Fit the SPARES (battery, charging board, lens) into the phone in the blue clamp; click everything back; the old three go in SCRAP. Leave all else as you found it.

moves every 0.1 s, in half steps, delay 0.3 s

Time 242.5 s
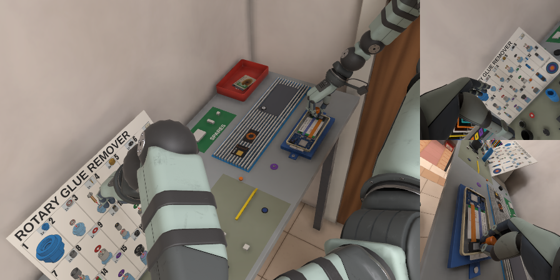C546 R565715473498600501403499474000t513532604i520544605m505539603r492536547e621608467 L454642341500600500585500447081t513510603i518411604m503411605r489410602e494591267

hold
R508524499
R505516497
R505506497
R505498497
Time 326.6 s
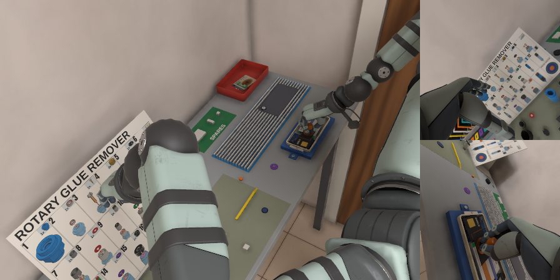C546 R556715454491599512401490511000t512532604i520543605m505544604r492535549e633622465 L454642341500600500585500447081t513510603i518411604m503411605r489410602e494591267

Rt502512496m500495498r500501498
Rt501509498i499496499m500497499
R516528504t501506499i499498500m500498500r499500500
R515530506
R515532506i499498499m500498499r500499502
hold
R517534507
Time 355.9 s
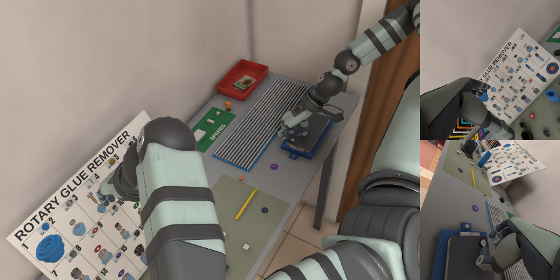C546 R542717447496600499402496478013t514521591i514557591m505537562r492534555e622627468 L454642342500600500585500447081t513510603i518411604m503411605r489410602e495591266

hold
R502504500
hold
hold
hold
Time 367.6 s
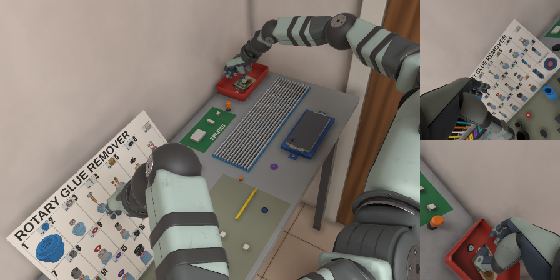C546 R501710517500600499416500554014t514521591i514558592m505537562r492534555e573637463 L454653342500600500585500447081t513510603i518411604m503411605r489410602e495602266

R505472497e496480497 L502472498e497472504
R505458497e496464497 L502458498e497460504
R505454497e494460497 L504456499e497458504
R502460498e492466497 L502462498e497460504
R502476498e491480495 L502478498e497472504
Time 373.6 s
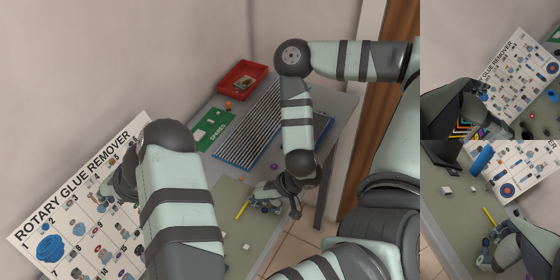C546 R517725391500600500407500538013t514521591i514558592m505537562r492534555e536627422 L454642342500600500585500447081t513510603i518411604m503411605r489410602e495591266

Ri500500501
hold
Ri500499501
Rt501500501
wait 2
R504500501
R506498499
R504496499i499501501
R503498496
R503500496
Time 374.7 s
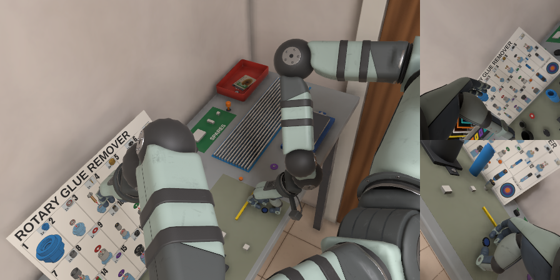C546 R517725391500600500407500538012t514522591i515557591m505537562r492534555e536627422 L454642342500600500585500447081t513510603i518411604m503411605r489410602e495591266

R502504498
hold
Rt500500499
Rt499500499
hold
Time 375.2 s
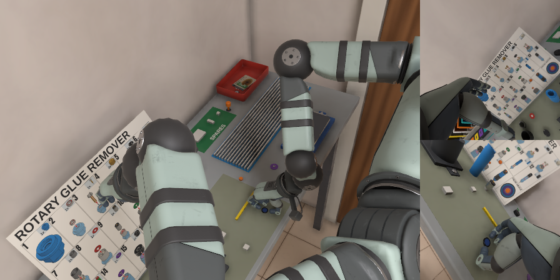C546 R517725391500600500407500538012t515522591i514557592m505537562r492534555e536627421 L454642342500600500585500447081t513510603i518411604m503411605r489410602e495591266

Ri500501500
Rt500500501
Rt500501501i500499501
Rt500504501i500496501
hold
Rt501504500i501495500
Ri501495500
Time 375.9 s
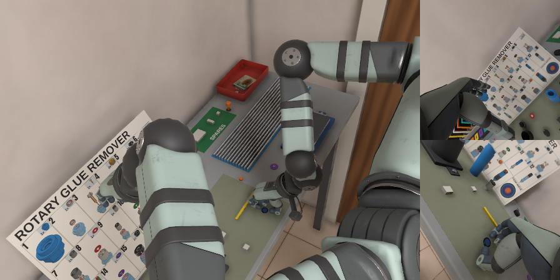C546 R517725391500600500407500538012t514522590i514557591m505537562r492534555e536627421 L454642342500600500585500447081t513510603i518411604m503411605r489410602e495591266

hold
Rt500498500i500499500
Rt500501499i500498499m500500499r500500499
Rt500502498i500497498m500500497r500500497
Rt500504499i500497499
Rm500500497
Rm500500497r500500498
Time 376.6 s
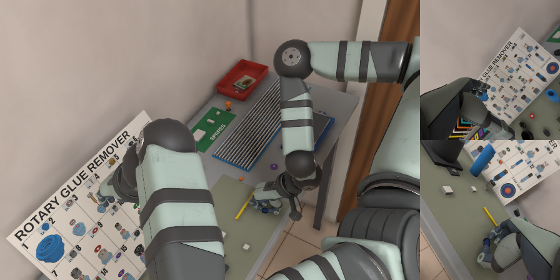C546 R517725391500600500407500538006t514525590i515551591m505537562r492534555e536627421 L454642342500600500585500447081t513510603i518411604m503411605r489410602e495591266

Ri501496499r500500498
Rt501503499m500500497r500500498
R504498501
R506492501m500500498r500501498
R506484501
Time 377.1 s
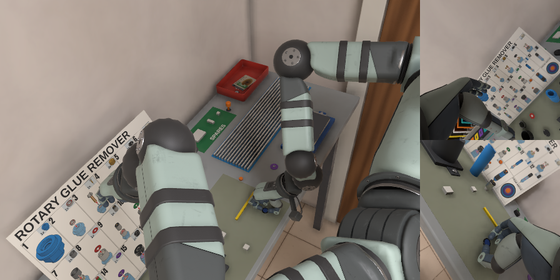C546 R517725391500600500407500538006t514525590i515551591m505537557r492534551e536627421 L454642342500600500585500447081t513510603i518411604m503411605r489410602e495591266

R504476501
R503460507500492500500
R508446517500484500500e518448545
R514444544500480500500e541440581
R522450572502480500500e573440612
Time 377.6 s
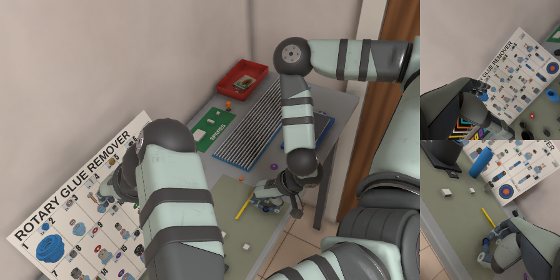C546 R517722391500600500407500538006t515525590i516551591m505537555r492535549e536625421 L454642342500600500585500447081t513510603i518411604m503411605r489410602e495591266

R526466589502480500500
R529484595500480500500
R532494598500480500500
R535496596502480502500e648506592
R539498595502478502500e650510570
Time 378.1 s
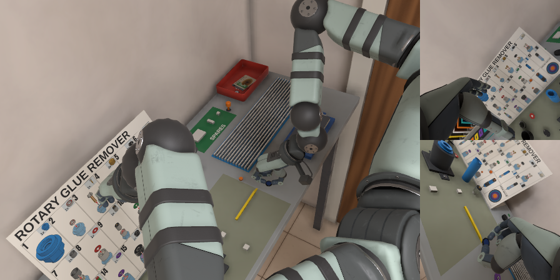C546 R521710405500600501402500521006t515525590i516551591m505537555r492535549e551610445 L454642342500600500585500447081t513510603i518411604m503411605r489410602e495591266

R545500593502478500500e639506546
R550500590500480500500e626504526
R550502588500480500500e611506512
R546506575502480500500
R538508558502480500500
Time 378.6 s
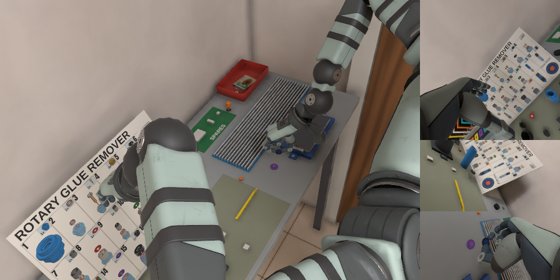C546 R531709430500600500400500502006t515525590i516551591m505537555r492535549e590610468 L454642342500600500585500447081t513510603i518411604m503411605r489410602e495591266

R525512540500480498500
R515516524500480498500
R508514511502486498500
R504510503
R502504498500500500500
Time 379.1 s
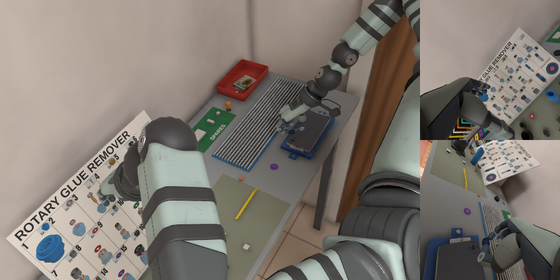C546 R541711449499600500401499484006t515525590i516551591m505537555r492535549e612611469 L454642342500600500585500447081t513510603i518411604m503411605r489410602e495591266

hold
hold
hold
hold
hold
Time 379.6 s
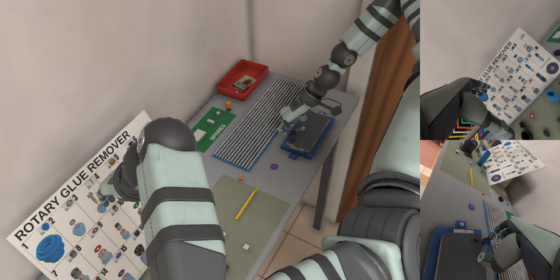C546 R542713450500600500403500478006t515525590i516551591m505537555r492535549e611612469 L454642342500600500585500447081t513510603i518411604m503411605r489410602e495591266

hold
hold
hold
R501498496
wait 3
R503508494
R504516488
R504516488
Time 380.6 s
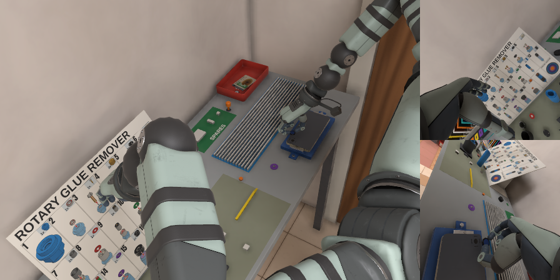C546 R542713450500600500402500478006t515525590i516551591m505537555r492535549e611612469 L454642342500600500585500447081t513510603i518411604m503411605r489410602e495591266

R503512490
R503508492
R503504494
R503506496
R502506498
